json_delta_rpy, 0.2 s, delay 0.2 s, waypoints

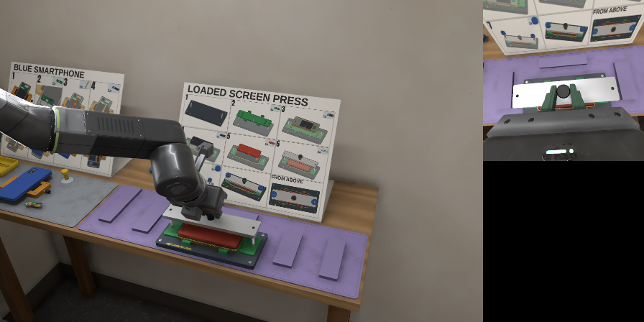R 532 -211 87, 55 15 -82, 25 -97 0, 25. Base. Camera -33 -709 677, 69 50 -52, 57 -82 -3

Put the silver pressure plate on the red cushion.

{"arm": {"position": {"x": -4.0, "y": -1.1, "z": -1.3}, "rotation": {"roll": -0.1, "pitch": -0.1, "yaw": 0.0}, "grip": 0.00}, "base": {"forward": 0.0, "left": 0.1, "turn_left": 0.0}}
